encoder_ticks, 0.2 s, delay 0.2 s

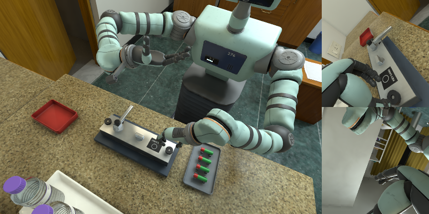R joints 95 70 -63 97 18 65 -89, 546 -78 432, 21 53 83, -59 74 -32, 81, tips 13 -10 103, 20 89 104, 5 90 105. L joints 82 31 -32 84 105 -102 15, 597 4 125, 0 0 -100, -29 96 0, 34, tips 13 -16 105, 20 -63 105, 5 -63 105. Torso joints 118. Base. Camera 852 72 646, -56 -27 -79, -52 85 8
3124,2849,1330,3152,2252,2791,1030,81,13,-10,103,20,89,104,5,90,105,2979,2395,1688,3007,3243,891,2219,34,13,-16,105,20,-63,105,5,-63,105,118,0,0,2048

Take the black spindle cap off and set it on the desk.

2937,2839,1505,3172,2766,2426,1132,81,13,-10,103,20,89,104,5,90,105,2980,2396,1688,3009,3244,890,2221,34,13,-16,105,20,-63,105,5,-63,105,118,0,0,2048
